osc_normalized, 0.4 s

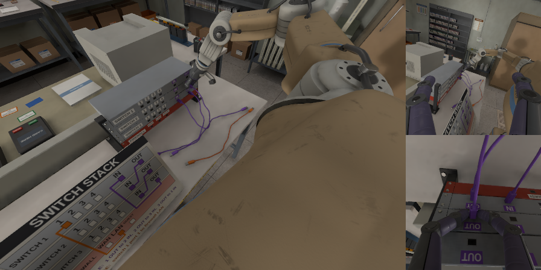R 497 -479 964, 49 2 -87, -4 100 0, 14, tips 0 -15 145, 0 15 146. L 318 179 1325, 20 -98 -7, -93 -21 30, 126, tips 0 75 146, 0 -74 147. Base. Head -50 56. Camera 63 -55 1415, 36 -43 -83, -77 -64 0

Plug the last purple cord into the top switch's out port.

[-0.030, -0.001, 0.057, 0.000, 0.002, -0.013, 0.56, 0.000, -0.030, 0.003, 0.000, 0.032, 0.006, 0.000, 0.000, 0.000, 0.000, 0.000, 0.000, -1.00, 0.000, 0.000, 0.000, 0.000, 0.000, 0.000, 0.000, 0.000, 0.000, 0.000, 0.000]
